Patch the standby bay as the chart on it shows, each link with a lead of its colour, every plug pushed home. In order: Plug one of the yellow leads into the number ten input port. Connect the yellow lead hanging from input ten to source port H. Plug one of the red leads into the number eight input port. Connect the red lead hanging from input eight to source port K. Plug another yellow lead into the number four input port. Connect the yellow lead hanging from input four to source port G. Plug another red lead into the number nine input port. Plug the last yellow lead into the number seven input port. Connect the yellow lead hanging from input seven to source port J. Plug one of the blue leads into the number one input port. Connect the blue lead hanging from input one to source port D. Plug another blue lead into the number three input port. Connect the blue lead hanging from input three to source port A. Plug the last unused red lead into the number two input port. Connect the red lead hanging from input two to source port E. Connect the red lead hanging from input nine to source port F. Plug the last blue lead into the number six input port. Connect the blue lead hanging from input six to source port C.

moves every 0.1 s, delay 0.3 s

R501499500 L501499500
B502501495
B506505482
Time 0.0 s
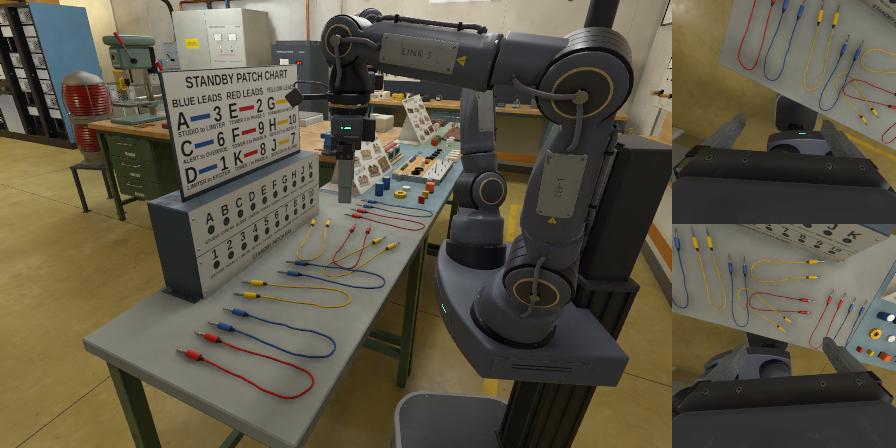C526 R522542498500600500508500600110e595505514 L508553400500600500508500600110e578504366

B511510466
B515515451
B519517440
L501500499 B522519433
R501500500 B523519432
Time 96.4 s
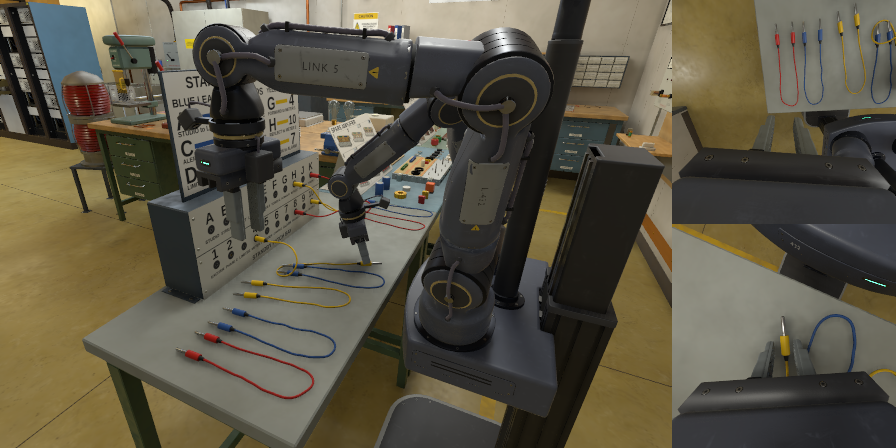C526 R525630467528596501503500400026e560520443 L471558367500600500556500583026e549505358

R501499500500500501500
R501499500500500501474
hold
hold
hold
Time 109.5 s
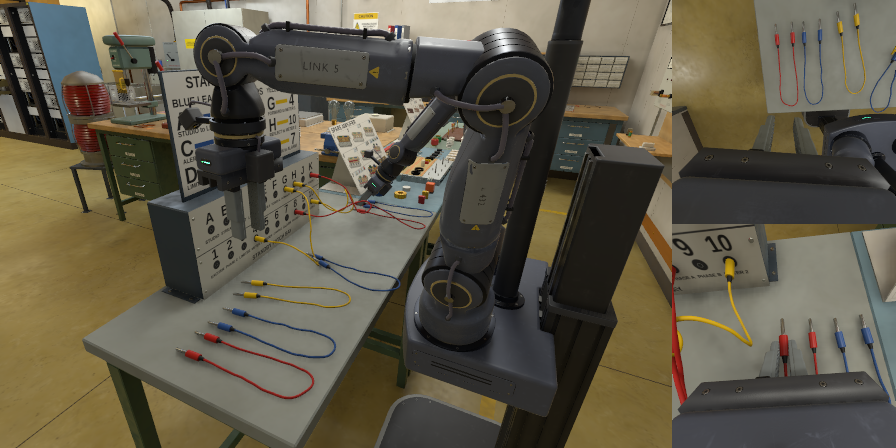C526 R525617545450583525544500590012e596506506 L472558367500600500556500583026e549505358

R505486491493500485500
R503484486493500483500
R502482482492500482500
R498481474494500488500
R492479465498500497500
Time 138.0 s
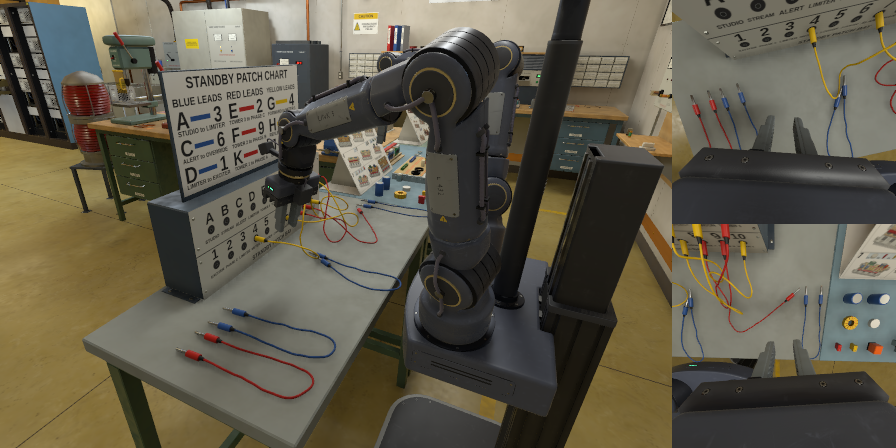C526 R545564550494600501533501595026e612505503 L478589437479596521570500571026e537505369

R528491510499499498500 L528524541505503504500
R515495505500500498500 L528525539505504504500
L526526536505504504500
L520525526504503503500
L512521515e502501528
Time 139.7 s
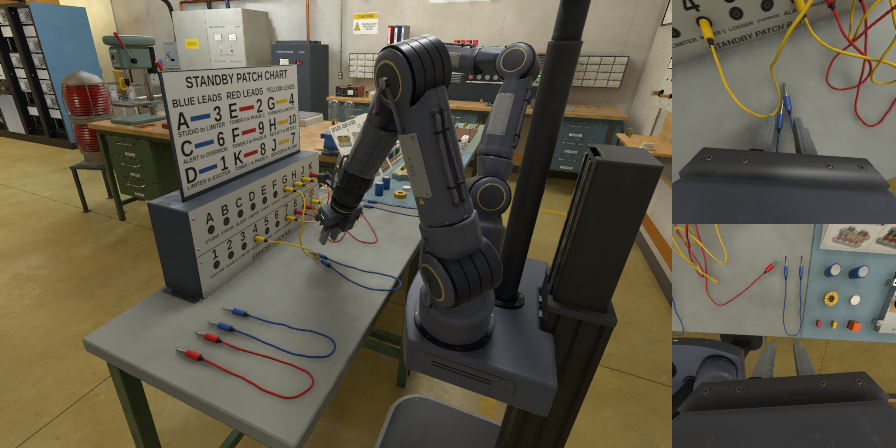C526 R563559557500600500530500595026e619506502 L498614468471589535577500564026e532505396

R500499498
hold
L501500498500500500495
L503503495500501500500
L505507493500503500494
L504512493500503500500
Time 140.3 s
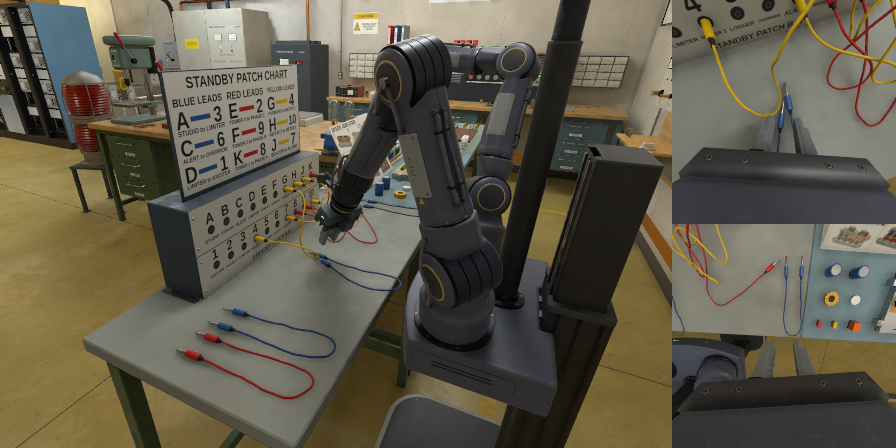C526 R563559556500600500530500595026e619506502 L497614467471589535577500564026e532505395

L502518495500502500500
L502522497
L502523499
L501524499
L500523499
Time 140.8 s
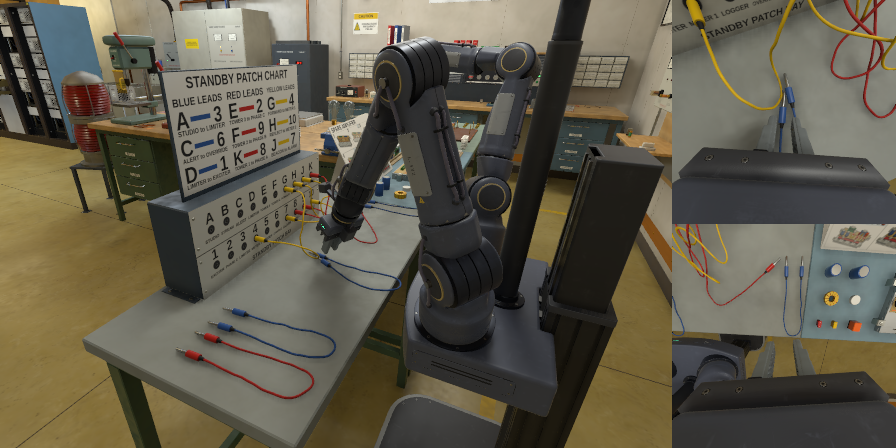C526 R563559556500600500530500595026e619506502 L499622465472589536579500561020e532506402

L497515503
L494507506
L495502504
L499500501
hold
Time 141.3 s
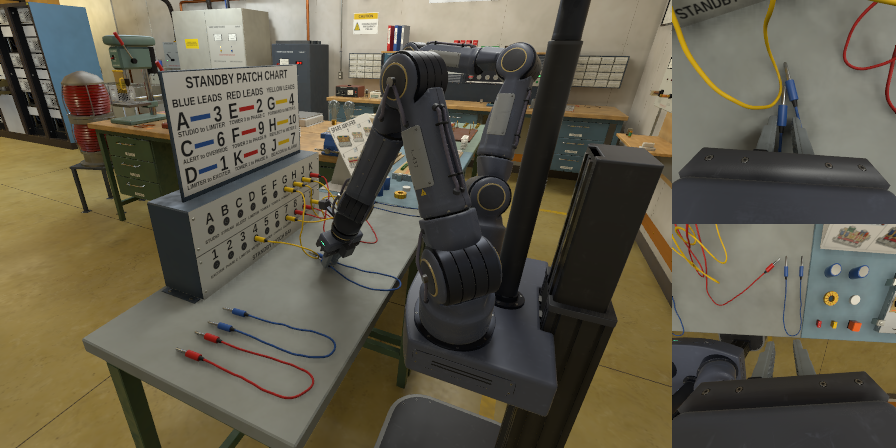C526 R563559556500600500530500595026e619506502 L498632467472589536579500561020e535510417

L501499499500500500480
hold
hold
hold
hold
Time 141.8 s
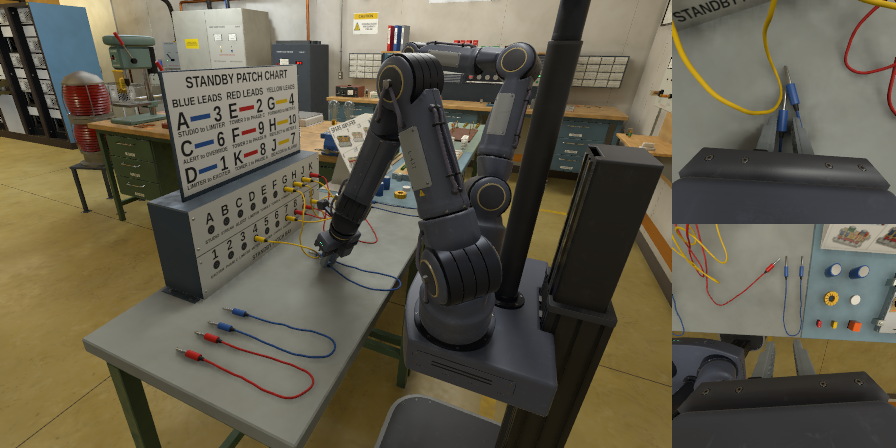C526 R563559556500600500530500595026e619506502 L497632467472589536579500561020e535510417

hold
hold
hold
L511498491
L522495482
L532488474
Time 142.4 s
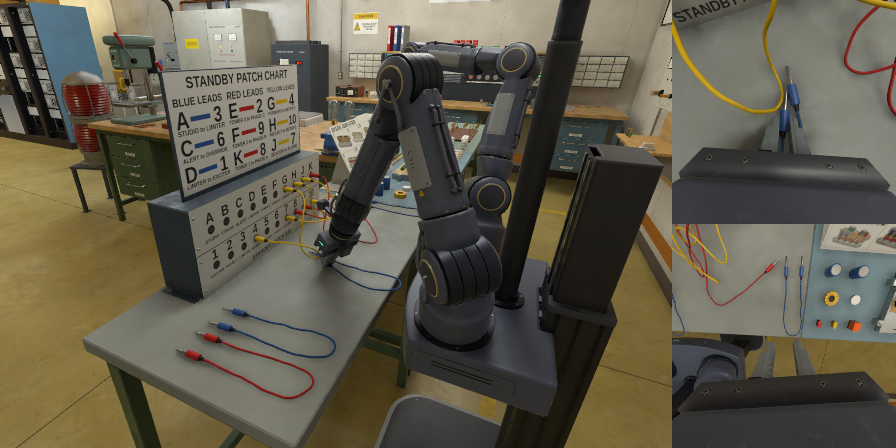C526 R563559556500600500530500595026e619506502 L497632467472589536579500561012e535510417

L536480471
L535468473
L529458479
L522451484
L518448488500502500500
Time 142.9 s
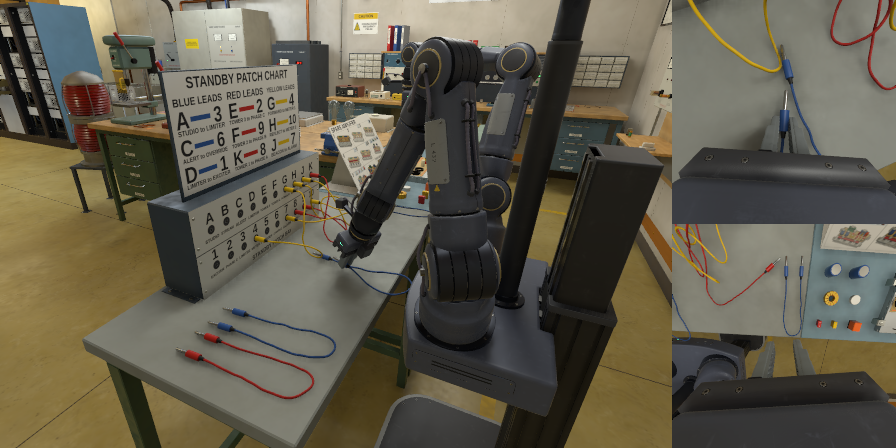C526 R563559556500600500530500595026e619506502 L513623455472589536579500561012e549502402

L515445492500503500500
L512444494500504500500
L508445498499504500500
L504442502500505500500
L499443507502505502500
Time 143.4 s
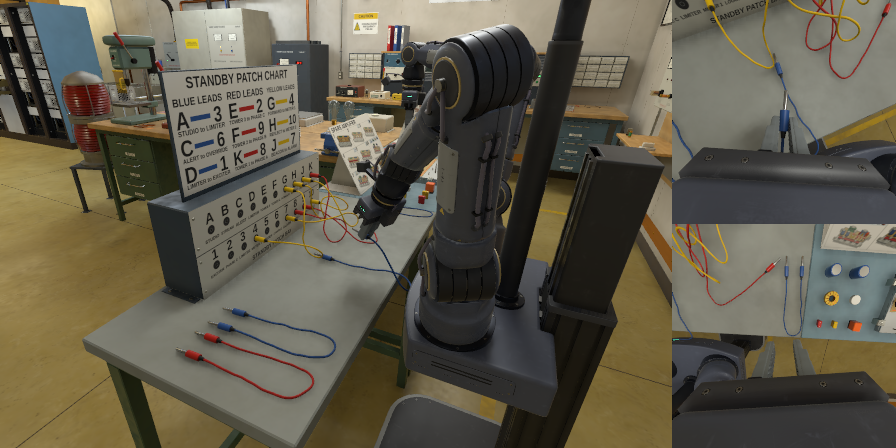C526 R563558556500600500530500595026e619506502 L522596449474589537581499558012e546505360

L494443512505506503500
L489444516507507504500
L486446518508507505500
L484446520509507505500
L483448521510505505500
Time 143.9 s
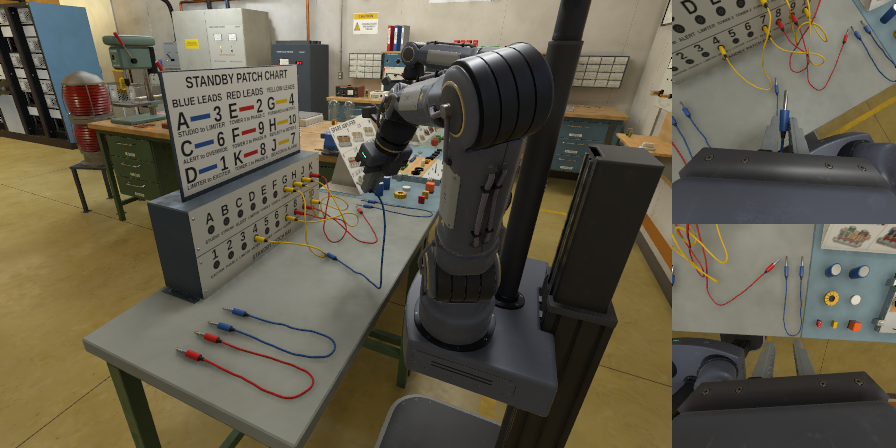C526 R563558556500600500530500595026e619506502 L521566454475586545587499549012e545509350

L483447520511502506500
L484446518511499506500
L487444515511499505500
L490443512512501506500
L493443509512502506500
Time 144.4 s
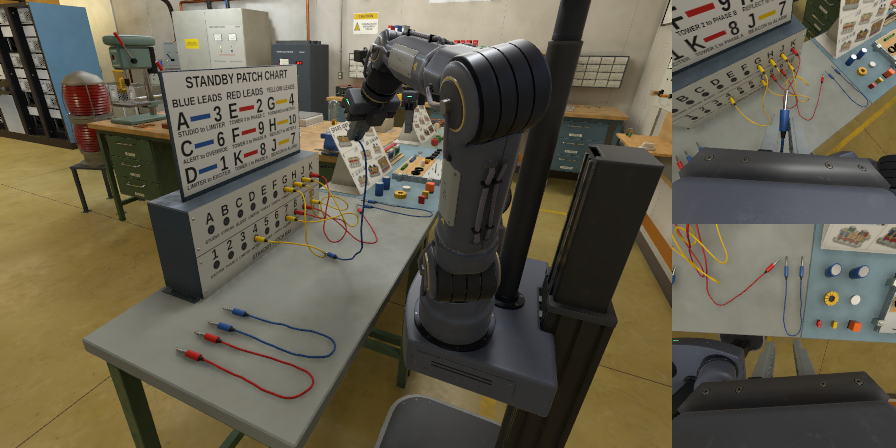C526 R563558556500600500530500595026e619506502 L512538465471574561590500543012e546507354

L495441507511501505500
L497442504510500504500
L499443502509500504500
L500442500507500504500
L500446499505500502500
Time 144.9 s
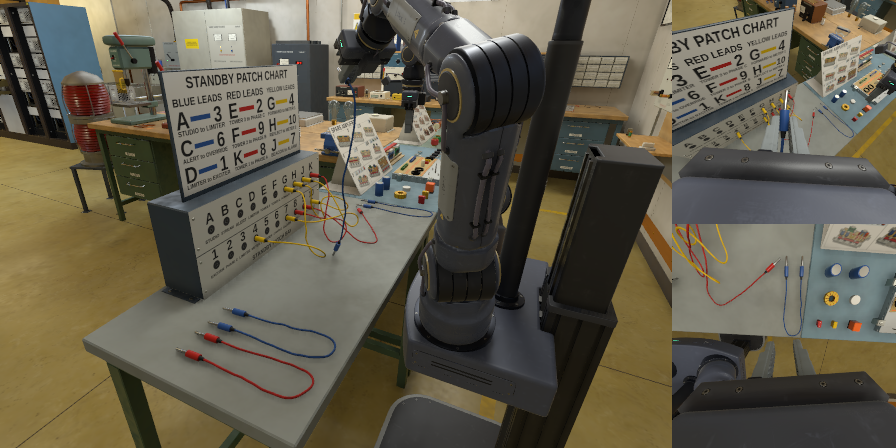C526 R563558556500600500530500595026e619506502 L508507470466557575591500542012e546506358

L500456499503500501500
L500469500e504494519
L501484500e504496512
L502494499
hold
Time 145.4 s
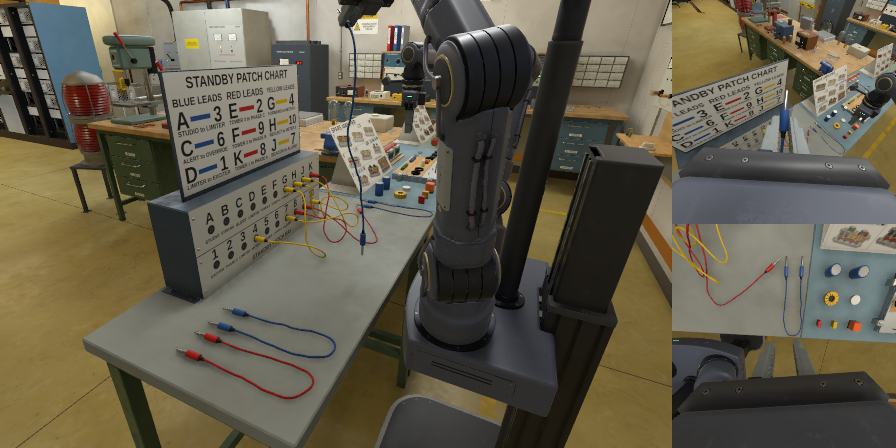C526 R563558556500600500530500595026e619506502 L507481471464550579591499541012e547503368

hold
hold
hold
hold
hold
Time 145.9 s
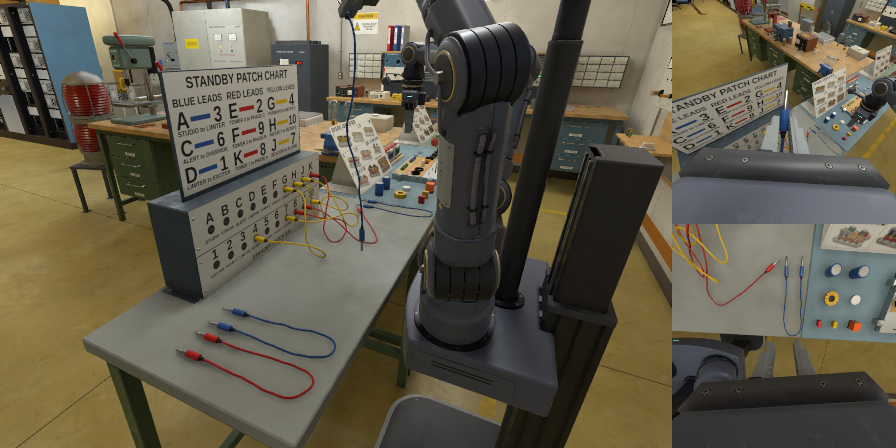C526 R563558556500600500530500595026e619506502 L508480471464550579591500541012e547503369

hold
hold
hold
hold
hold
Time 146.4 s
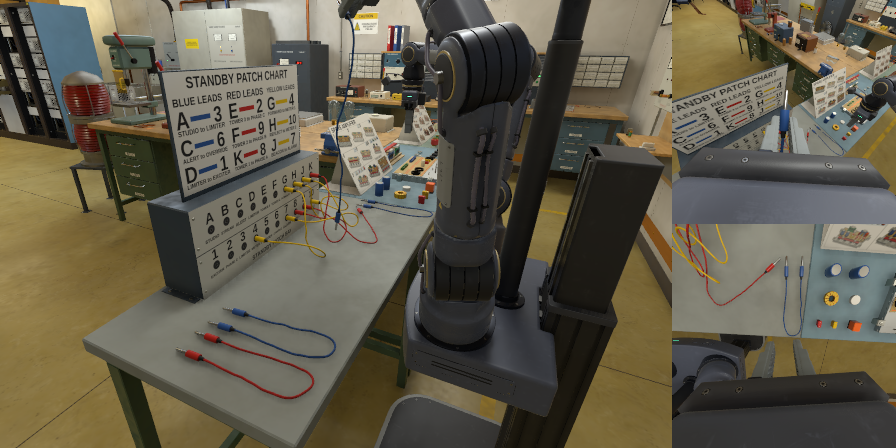C526 R563558556500600500530500595026e619506502 L508480471464550579591500541012e547503369

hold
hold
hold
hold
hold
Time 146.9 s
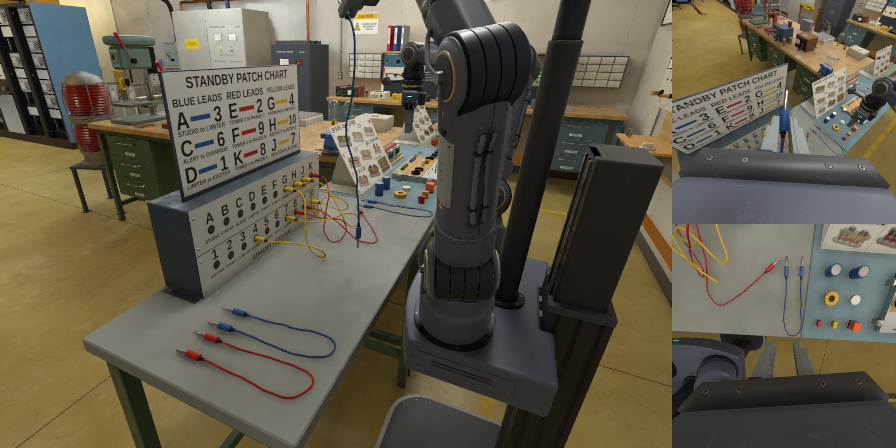C526 R563558556500600500530500595026e619506502 L508480471464550579591500541012e547503369

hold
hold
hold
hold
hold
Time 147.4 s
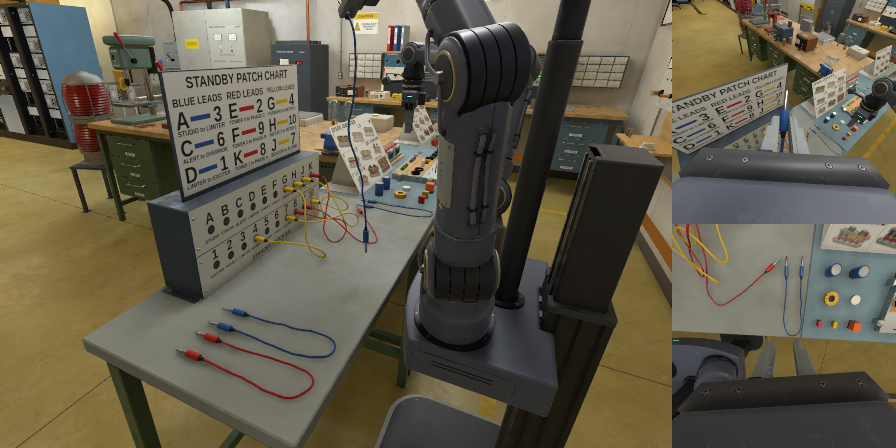C526 R563558556500600500530500595026e619506502 L508480471464550579591500541012e547503369

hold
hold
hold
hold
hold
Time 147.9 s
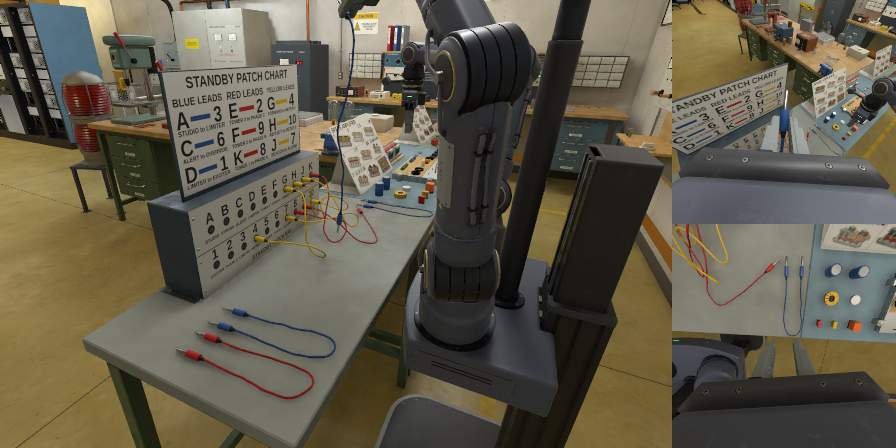C526 R563558556500600500530500595026e619506502 L508480471464550579591500541012e547503369

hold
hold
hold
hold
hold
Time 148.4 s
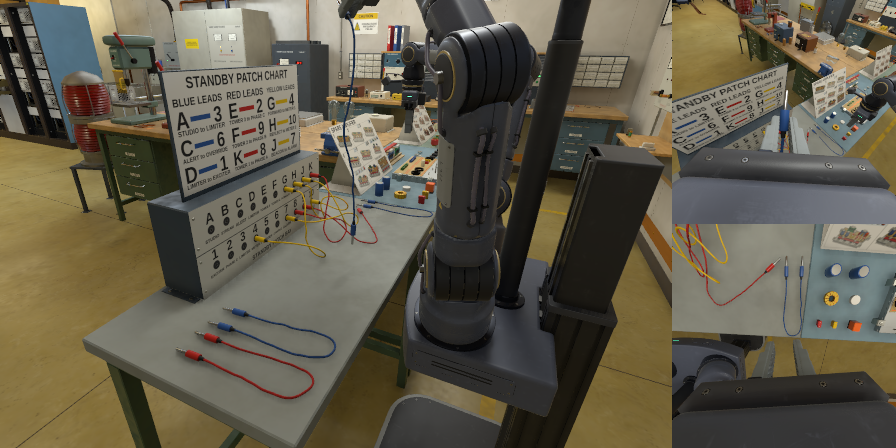C526 R563558556500600500530500595026e619506502 L508480471464550579591500541012e547503369

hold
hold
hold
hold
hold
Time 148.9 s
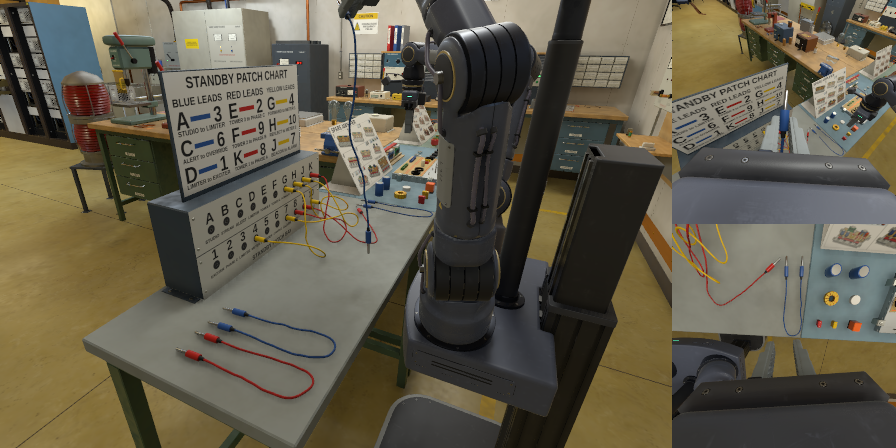C526 R563558556500600500530500595026e619506502 L508480471464550579591500541012e547503369

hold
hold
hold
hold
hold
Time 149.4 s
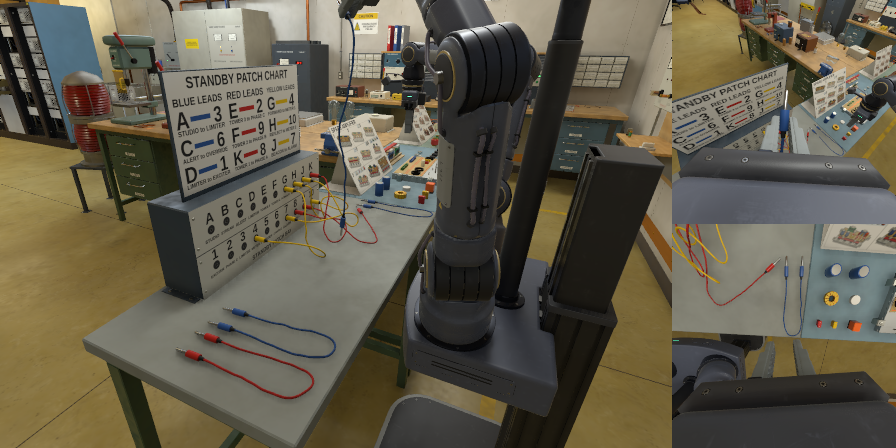C526 R563558556500600500530500595026e619506502 L508480471464550579591500541012e547503369

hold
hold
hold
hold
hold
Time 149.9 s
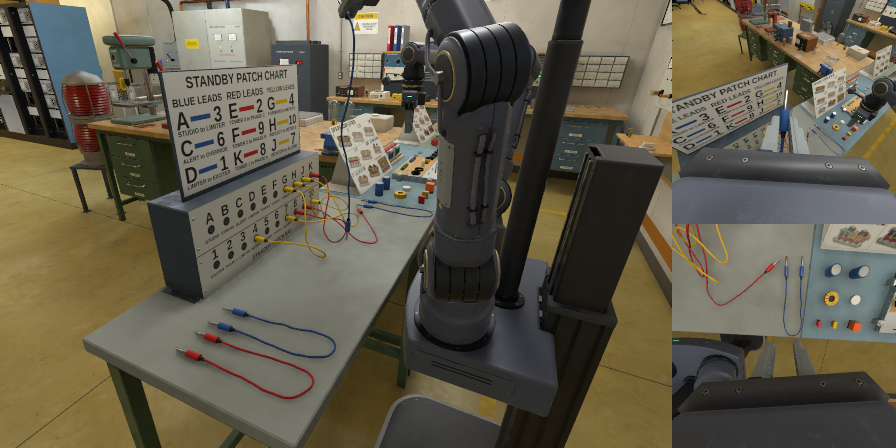C526 R563558556500600500530500595026e619506502 L508480471464550579591500541012e547503369

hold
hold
L509501507500506500500
L517507514500511500500
L516524514500511500500
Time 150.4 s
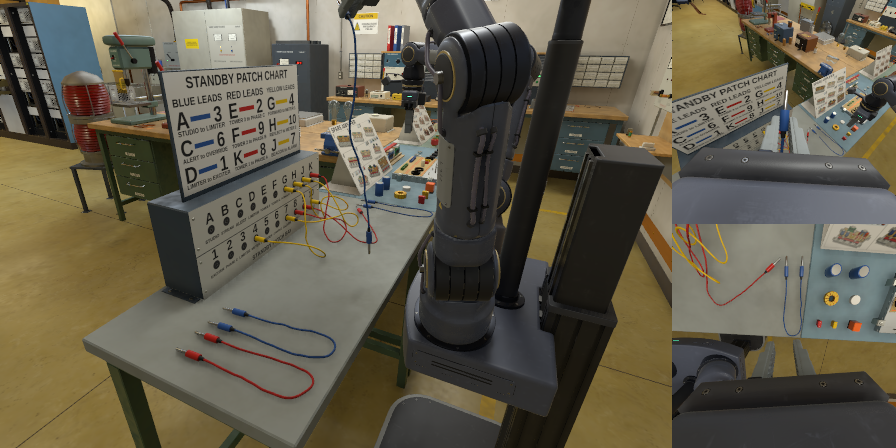C526 R563558556500600500530500595026e619506502 L508480471464550579591500541012e547503369

L511540508500507500500
L501549497497500499500
L493552487494494498500
L487548479493489497500
L483542473493485497500
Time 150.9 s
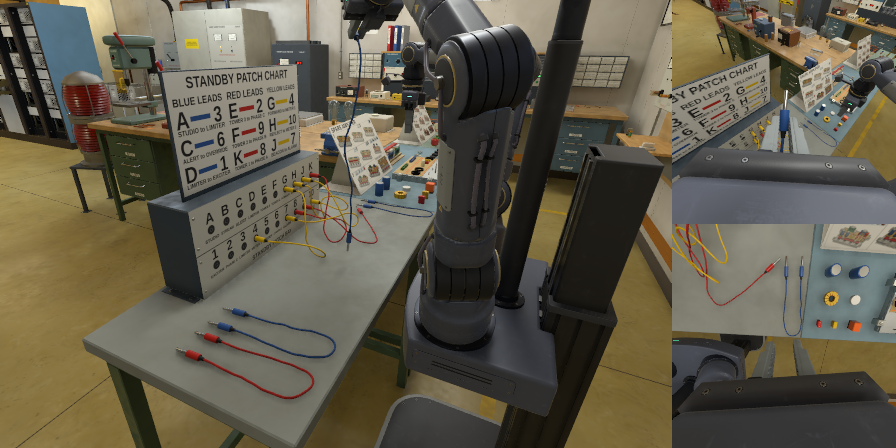C526 R563558556500600500530500595026e619506502 L513496476475551582595500530012e546504362

L481537470493482497500
L480534469494481497500
L481530470495482497500
L481529469495482496500
L481527469495481496500
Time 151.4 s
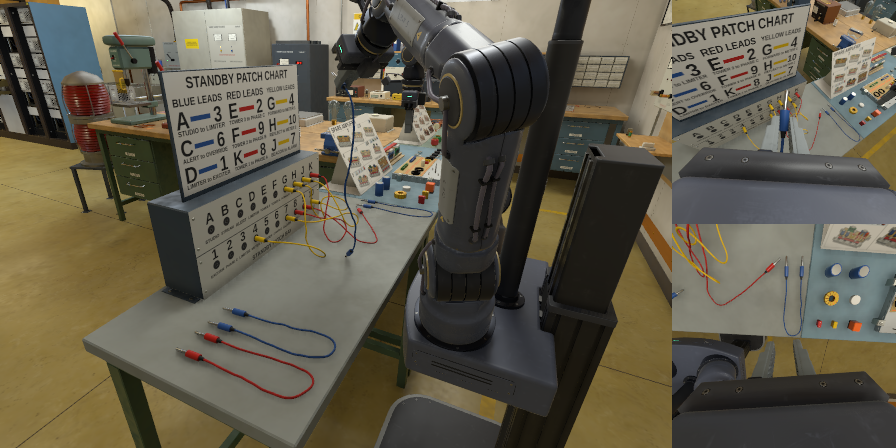C526 R563558556500600500530500595026e619506502 L504518463457562566584499555012e545508352

L481526468495481496500
L483524469496482496500
L482524469496482495500
L482525470497482495500
L482527470497482494500e499501499
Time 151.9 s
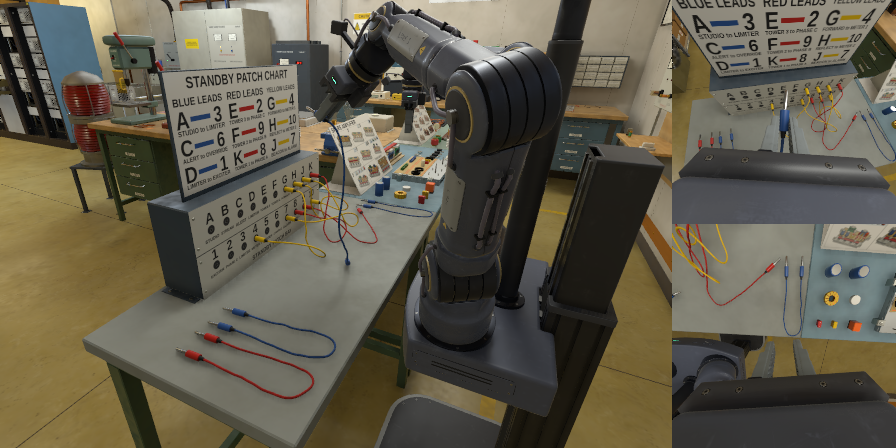C526 R563558556500600500530500595026e619506502 L493533446444570543561500580012e546510348

L481529471497482494500
L481531472497483494500
L479534473497484493500
L478538474498486492500
L477543478498490491500
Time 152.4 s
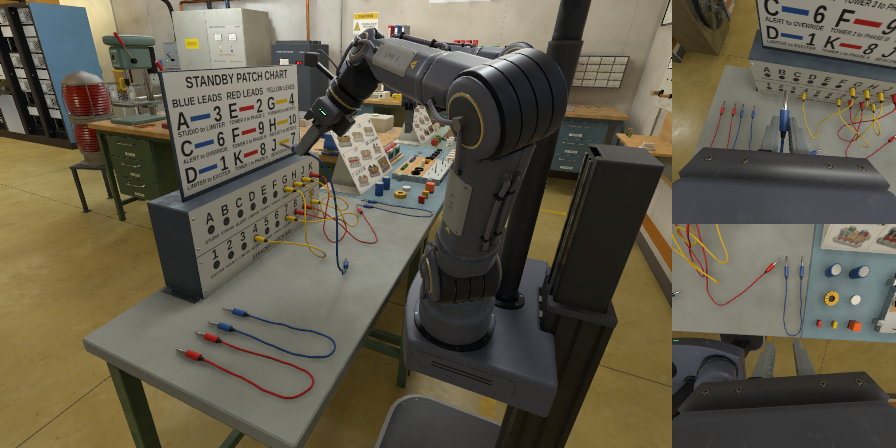C526 R563558556500600500530500595026e619506502 L483549431441579519531500595012e547510348

L477545483498495492500
L477548490499500492500
L477548497499504493500
L477549503499507496500
L477549508500510499500
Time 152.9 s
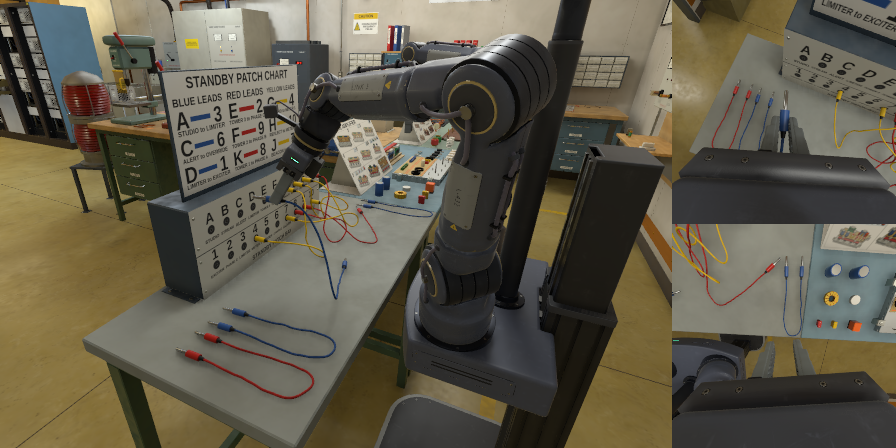C526 R563558556500600500530500595026e619506502 L470572421452587508516500599012e547506357

L477549512501511500500
L477547513501511500500
L475548514500511500500
L475543514500510501500
L477534514501509501500
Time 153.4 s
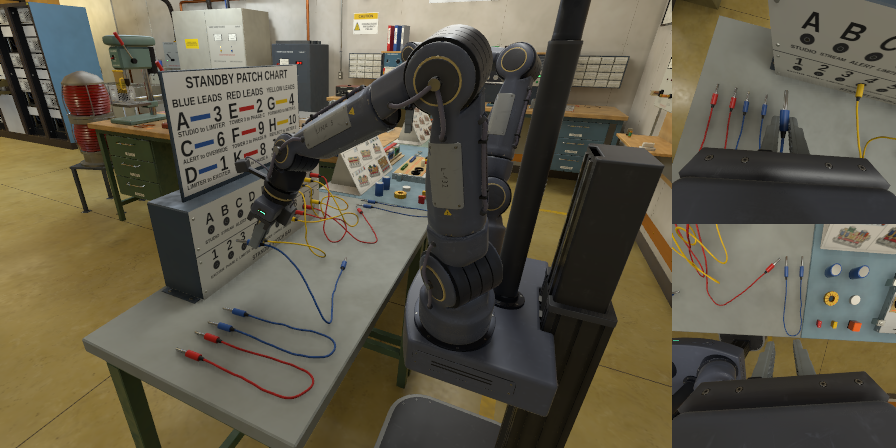C526 R563558556500600500530500595026e619506502 L457599425458590514532500595012e535504379

L480522512501506501500
L486512508
L492505505
L496502503500501500500
L497500502
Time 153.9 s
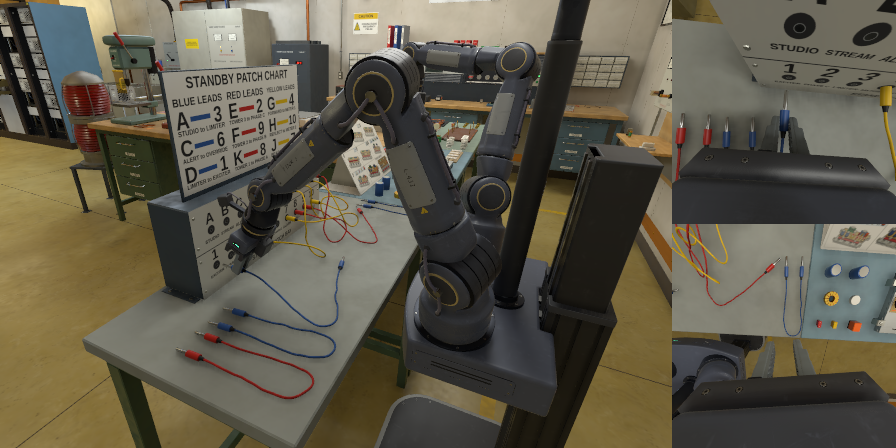C526 R563558556500600500530500595026e619506502 L445615431459589519543500590012e519510391

L499500500
hold
hold
hold
L497499502
L492500504
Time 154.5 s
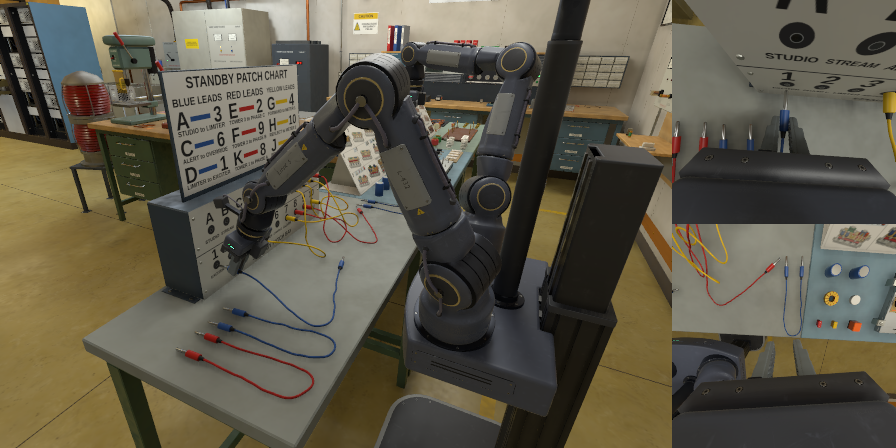C526 R563558556500600500530500595026e619506502 L444616432459589519544500590012e517511391

L489500505
L488500505
L484498507501500501500
L486500506
L486499506
L484499507
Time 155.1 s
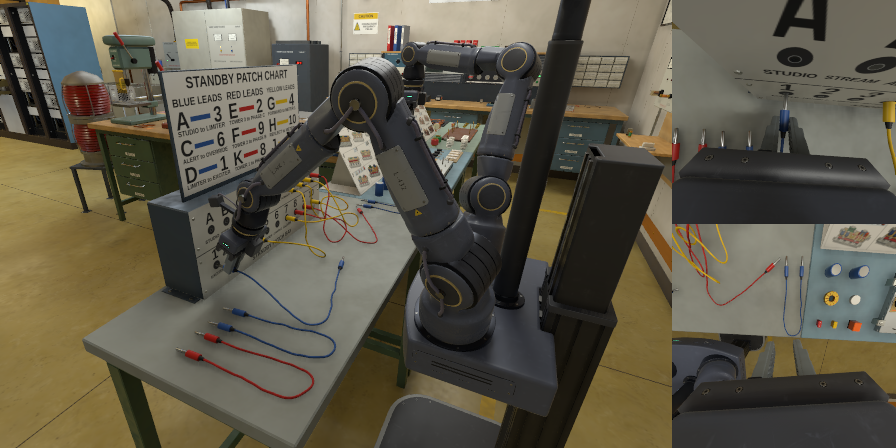C526 R563558556500600500530500595026e619506502 L439616435460590519544500590012e513514393

R499500500 L485498507
L490498504
hold
hold
hold
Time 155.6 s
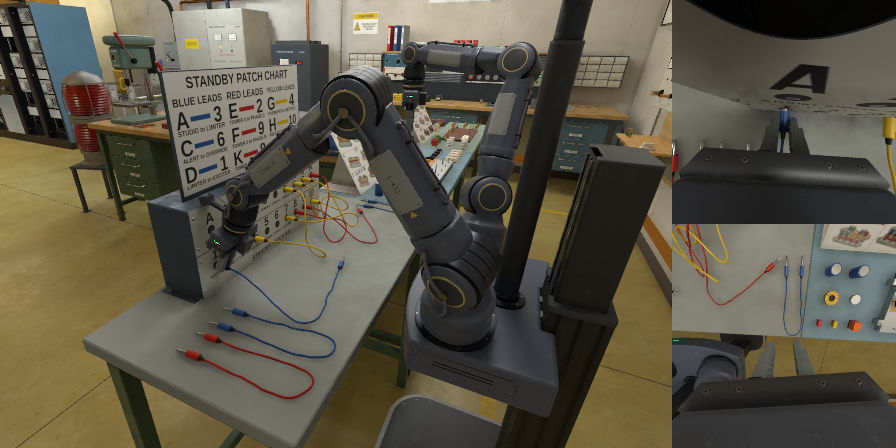C526 R563558556500600500530500595026e619506502 L435616437462590519544500590012e511516395

L498498501
L501499499
L502498499
L502498499501500502513
hold
hold
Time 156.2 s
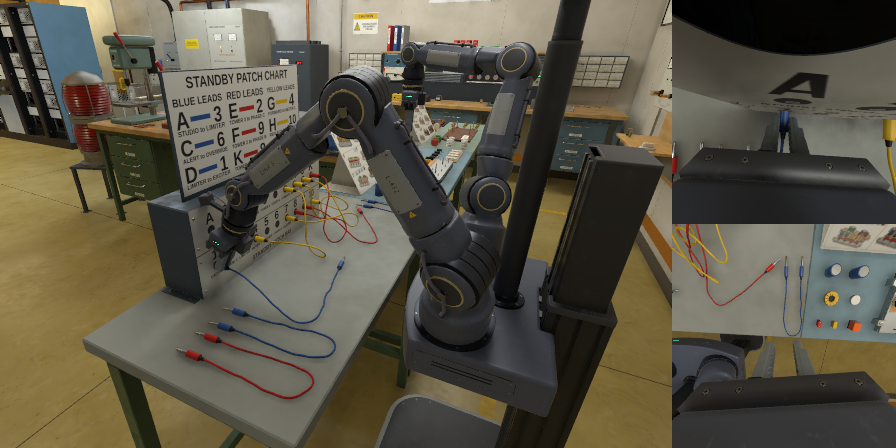C526 R563559556500600500530500595026e619506502 L435617437460590519544500590012e511515395

hold
L501500499500500500500
L500500499
hold
hold
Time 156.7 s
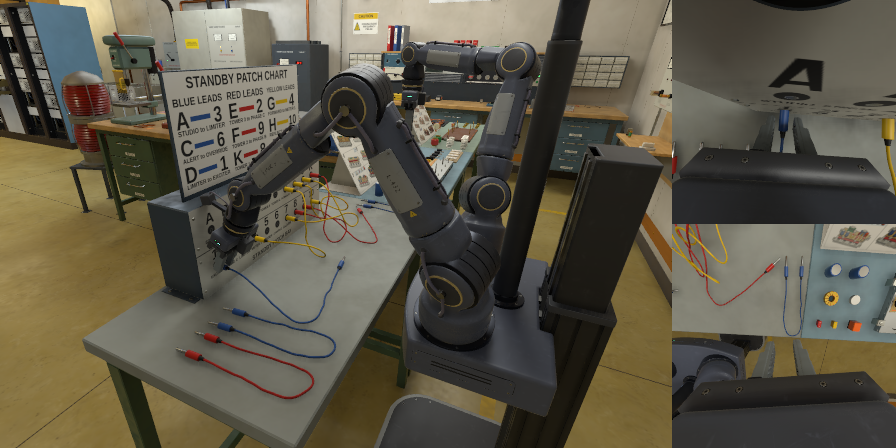C526 R563558556500600500530500595026e619506502 L435616437459589520544500590025e512515394

hold
L507488497500501500500
L515478495500504500500
L530475500499512499500
L543479508499519497500
L549487516498524497500
